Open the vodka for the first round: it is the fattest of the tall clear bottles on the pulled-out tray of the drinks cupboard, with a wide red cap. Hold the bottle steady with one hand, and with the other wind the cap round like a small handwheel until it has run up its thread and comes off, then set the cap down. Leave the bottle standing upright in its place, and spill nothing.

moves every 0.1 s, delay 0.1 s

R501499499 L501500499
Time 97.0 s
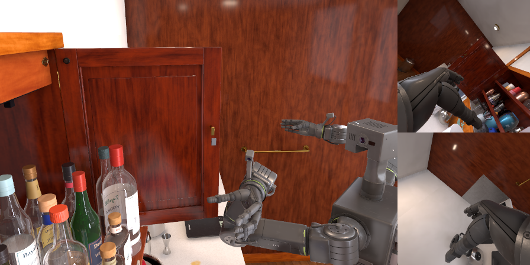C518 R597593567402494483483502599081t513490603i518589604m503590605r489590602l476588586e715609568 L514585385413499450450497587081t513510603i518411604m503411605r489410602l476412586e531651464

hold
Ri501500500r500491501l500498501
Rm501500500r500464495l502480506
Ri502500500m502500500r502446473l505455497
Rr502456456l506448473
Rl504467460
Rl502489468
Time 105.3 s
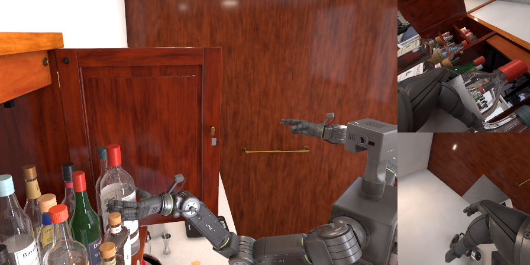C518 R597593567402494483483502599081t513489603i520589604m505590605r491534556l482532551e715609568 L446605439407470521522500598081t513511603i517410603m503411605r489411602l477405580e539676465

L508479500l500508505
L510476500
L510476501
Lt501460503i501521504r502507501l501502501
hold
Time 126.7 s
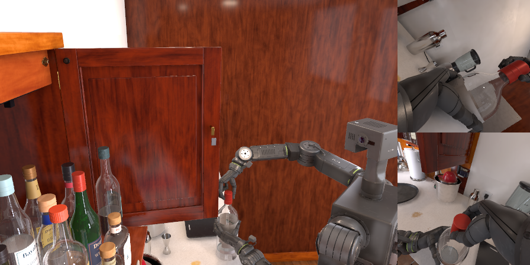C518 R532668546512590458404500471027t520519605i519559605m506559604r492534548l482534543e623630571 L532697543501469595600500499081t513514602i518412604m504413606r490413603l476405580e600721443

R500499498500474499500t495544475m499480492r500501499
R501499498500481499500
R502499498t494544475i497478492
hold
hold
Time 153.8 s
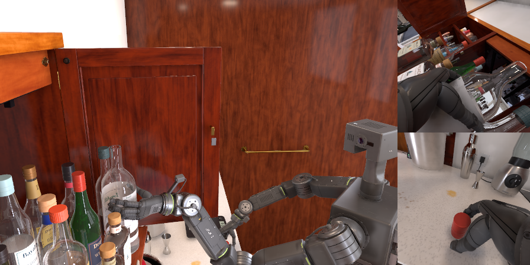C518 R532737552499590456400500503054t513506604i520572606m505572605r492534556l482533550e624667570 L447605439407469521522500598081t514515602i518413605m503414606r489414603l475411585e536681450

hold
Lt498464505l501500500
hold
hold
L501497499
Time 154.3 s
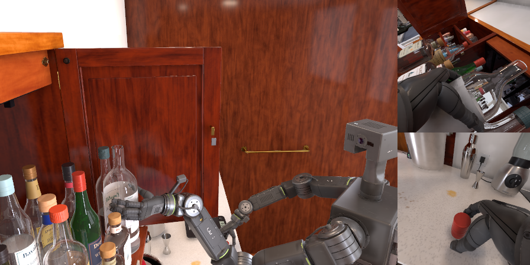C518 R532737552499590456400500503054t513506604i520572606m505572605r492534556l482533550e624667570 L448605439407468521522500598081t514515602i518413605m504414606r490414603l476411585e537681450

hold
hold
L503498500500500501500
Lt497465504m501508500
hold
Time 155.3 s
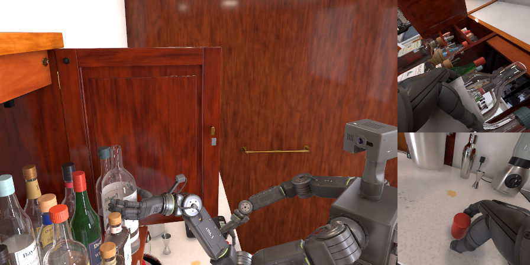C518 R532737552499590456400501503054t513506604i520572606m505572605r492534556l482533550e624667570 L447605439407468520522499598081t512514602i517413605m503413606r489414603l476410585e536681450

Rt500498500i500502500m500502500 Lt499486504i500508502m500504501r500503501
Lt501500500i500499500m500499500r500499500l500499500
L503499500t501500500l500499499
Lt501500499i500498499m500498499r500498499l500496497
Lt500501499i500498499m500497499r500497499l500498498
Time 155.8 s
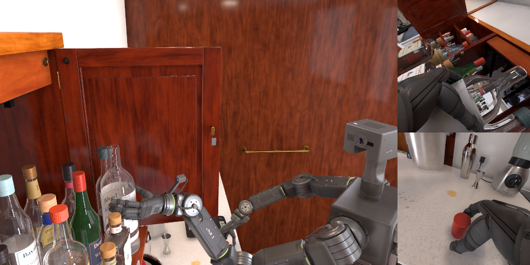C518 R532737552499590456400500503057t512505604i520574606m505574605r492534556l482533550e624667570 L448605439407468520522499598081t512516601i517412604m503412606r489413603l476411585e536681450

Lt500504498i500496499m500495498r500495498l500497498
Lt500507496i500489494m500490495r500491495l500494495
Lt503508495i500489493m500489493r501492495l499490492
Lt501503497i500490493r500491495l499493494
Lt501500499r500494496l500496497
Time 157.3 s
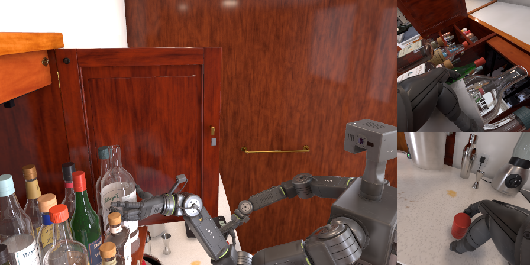C518 R532737552499590456400500503057t512504604i520574606m505574605r492534556l482533550e624667570 L448605439407468520522499598081t513522596i517400599m503399598r489398595l476402578e536681450

Li501497497
Li501497497
Li500497497
Li500497497
Li500497497
Li500497497
Li500497497
Li500497497
Li500497497
Li501497497
Li501497497
Li500497497
Li500498497
hold
Li500499498
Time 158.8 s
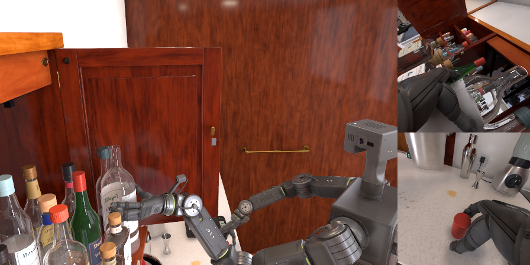C518 R532737552499590456400500503057t512504604i520574606m505574605r492534556l482533550e624667570 L448605439407468520522499598081t513522596i517398598m503399598r489398595l476402578e536681450

Li500500499
R502496500 L505500500m500499500r500499500
R502493500 L508502499499500499500t500501499m500498499r500498499l500498498
R502485500 L513503499i500499500
R502476500t500499500i500501500m500501500 L518502498499501499500t500502499
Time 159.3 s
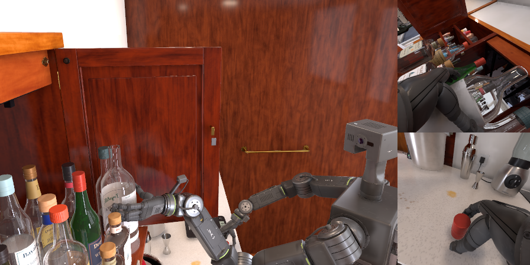C518 R532735552499590456400500503057t512504604i520574606m505574605r492534556l482533550e625666571 L449606439407469521522500598081t513523596i518398596m503397597r489397594l476401577e537682450

R504466502 L526500497500502500500t500503498i500498498m500498498r500498498l499498498
R507458505m500501500 L533499496500504500500t500501500i500500499m501500500r501500500l500499499
R512453510t500495500i500505500m500505500 L540499495500506501500t500504497i500496497m500496497r500496497l499496496
R516450515t500498500i500501500m500501500e517466518 L545498495500508500500t500502499i500498499m500498499r500498499l499498498e510518488
R520448519t500494500i500506500m500506500e521466519 L547498496500508500500t500505495i500494495m500494495r500494495l499496495e510517487
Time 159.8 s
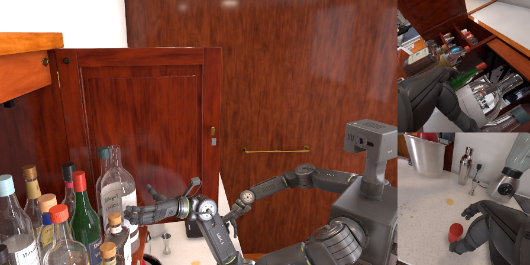C518 R535719555499590456400500503064t512501605i520578606m505578605r492534556l482533550e629655577 L462606437409469526527500596081t513527593i518395594m503394595r489394592l475398574e540688448

R523447522i500504500m500502500e524467518 L545498497500509500500t500502497i500499499m500499499r500499499l500499499e509515487
R522449522t500493500i500507500m500507500e525471516 L538499498500508500500t500503496i500496496m500496496r500496497l499497496e507512490
R521454521i500505500m500502500e524477513 L528499499500506500500t500502498m500498498r500498498
R517463517t500495499i500505499m500507500e519482509 L518499499
R513472512t500495499i500504499m500507500 L510499500
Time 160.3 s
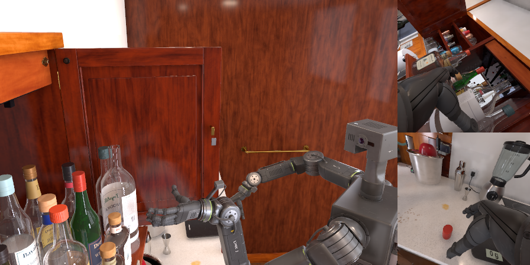C518 R542701563499590456400500503079t512493604i520586605m505584606r492534556l482533550e639643583 L475606437411469534536500593081t513531589i518390590m503390591r489389588l475396572e543693444

R508482507
hold
R503496501
hold
hold
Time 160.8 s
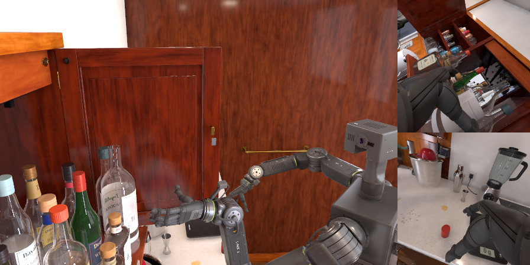C518 R544696565499590456400500503081t512489603i520588605m505590606r492534556l482533550e641641584 L476606437411469535537500593081t513531589i518390589m503390591r489389588l474396571e543693443

hold
hold
L501499500
R500500500 L500500499
L499500499
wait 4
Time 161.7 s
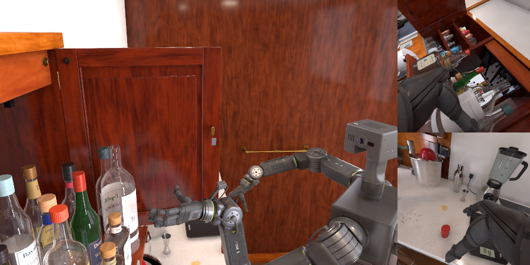C518 R544697565499590456400500503081t512489603i520588605m505590606r492534556l482533550e640641584 L475606437411469535537500593081t513531589i518390589m503390591r489389588l474395571e543693443

hold
hold
hold
hold
hold
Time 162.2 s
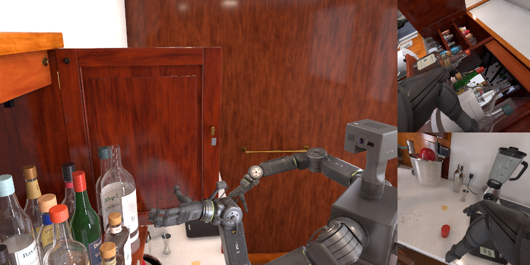C518 R544697565499590456400500503081t512489603i520588605m505590606r492534556l482533550e640641584 L475606437411469535537500593081t513531589i518390589m503390591r489389588l474395571e543693443

hold
hold
hold
hold
hold
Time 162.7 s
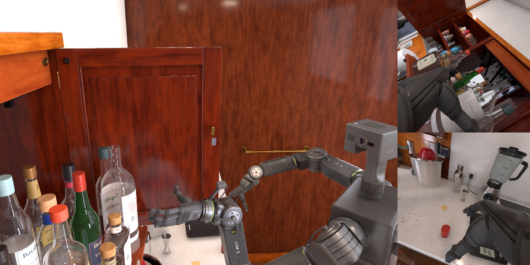C518 R544697565499590456400500503081t512489603i520588605m505590606r492534556l482533550e640641584 L475607437411469535537500593081t513531589i518390589m503390591r489389588l474395571e543693443

done
